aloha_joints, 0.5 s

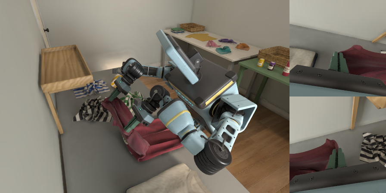R joints 128 31 -67 112 56 -100 70, 588 -119 1073, 74 0 -67, 1 -100 0, 4. L joints 130 35 -70 115 59 -98 72, 579 131 1064, 73 -1 -68, -1 -100 0, 4. Torso joints 321. Base. Camera 741 668 1611, -34 -75 -56, -91 41 0
[2.267, 0.605, -1.225, 2.009, 1.022, -1.705, 1.256, 0.03, 2.236, 0.537, -1.175, 1.955, 0.971, -1.753, 1.225, 0.04, 0.321, 0.000, 0.000, 0.000]

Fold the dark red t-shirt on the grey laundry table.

[2.266, 0.604, -1.227, 2.006, 1.020, -1.704, 1.255, 0.05, 2.236, 0.536, -1.177, 1.952, 0.968, -1.753, 1.225, 0.00, 0.321, 0.009, 0.000, -0.001]
